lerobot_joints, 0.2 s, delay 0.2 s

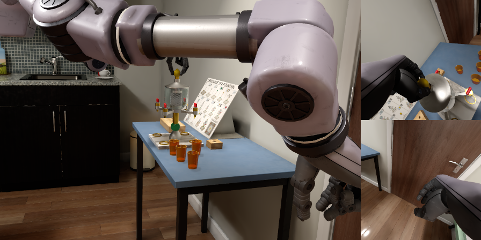R joints 37 58 37 80 -73 -45, 467 -706 236, 3 26 -96, 100 2 4, 19, tips 14 30 125, 22 64 125, 5 63 125, -11 40 66, -27 38 60. L joints 41 25 83 40 -91 -23, 630 403 328, 0 0 -100, -91 42 0, 21, tips 21 -28 124, 22 -65 125, 5 -63 125, -12 -42 56, -28 -39 51. Torso joints 618. Base. Camera 160 -1033 440, 32 92 -21, 95 -32 3
{"right_j1.pos": 37.2, "right_j2.pos": 57.6, "right_j3.pos": 36.6, "right_j4.pos": 80.4, "right_j5.pos": -72.7, "right_j6.pos": -44.5, "right_grip.pos": 20, "right_thumb_x.pos": 14.4, "right_thumb_y.pos": 29.8, "right_thumb_z.pos": 124.6, "right_index_x.pos": 22.0, "right_index_y.pos": 63.9, "right_index_z.pos": 125.2, "right_middle_x.pos": 5.0, "right_middle_y.pos": 63.2, "right_middle_z.pos": 125.4, "right_ring_x.pos": -11.3, "right_ring_y.pos": 40.2, "right_ring_z.pos": 66.0, "right_little_x.pos": -27.1, "right_little_y.pos": 37.8, "right_little_z.pos": 59.7, "left_j1.pos": 40.9, "left_j2.pos": 25.3, "left_j3.pos": 83.1, "left_j4.pos": 39.8, "left_j5.pos": -91.1, "left_j6.pos": -23.2, "left_grip.pos": 22, "left_thumb_x.pos": 20.6, "left_thumb_y.pos": -27.8, "left_thumb_z.pos": 124.0, "left_index_x.pos": 22.1, "left_index_y.pos": -65.5, "left_index_z.pos": 124.9, "left_middle_x.pos": 5.0, "left_middle_y.pos": -62.7, "left_middle_z.pos": 125.0, "left_ring_x.pos": -11.7, "left_ring_y.pos": -42.0, "left_ring_z.pos": 56.3, "left_little_x.pos": -27.6, "left_little_y.pos": -39.3, "left_little_z.pos": 51.0, "t1.pos": 617.8, "forward.pos": 0.0, "left.pos": 0.0, "turn_left.pos": 0.0}

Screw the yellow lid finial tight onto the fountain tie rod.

{"right_j1.pos": 37.6, "right_j2.pos": 57.5, "right_j3.pos": 36.3, "right_j4.pos": 80.1, "right_j5.pos": -72.7, "right_j6.pos": -44.7, "right_grip.pos": 20, "right_thumb_x.pos": 14.4, "right_thumb_y.pos": 29.8, "right_thumb_z.pos": 124.6, "right_index_x.pos": 22.0, "right_index_y.pos": 63.9, "right_index_z.pos": 125.2, "right_middle_x.pos": 5.0, "right_middle_y.pos": 63.2, "right_middle_z.pos": 125.4, "right_ring_x.pos": -11.3, "right_ring_y.pos": 40.2, "right_ring_z.pos": 66.0, "right_little_x.pos": -27.1, "right_little_y.pos": 37.8, "right_little_z.pos": 59.7, "left_j1.pos": 40.2, "left_j2.pos": 24.4, "left_j3.pos": 84.5, "left_j4.pos": 36.2, "left_j5.pos": -90.4, "left_j6.pos": -18.8, "left_grip.pos": 6, "left_thumb_x.pos": 14.6, "left_thumb_y.pos": -56.9, "left_thumb_z.pos": 112.9, "left_index_x.pos": 21.1, "left_index_y.pos": -50.4, "left_index_z.pos": 119.8, "left_middle_x.pos": 5.0, "left_middle_y.pos": -49.9, "left_middle_z.pos": 118.5, "left_ring_x.pos": -11.6, "left_ring_y.pos": -42.5, "left_ring_z.pos": 55.7, "left_little_x.pos": -27.6, "left_little_y.pos": -40.3, "left_little_z.pos": 51.0, "t1.pos": 617.9, "forward.pos": 0.0, "left.pos": 0.0, "turn_left.pos": 0.0}
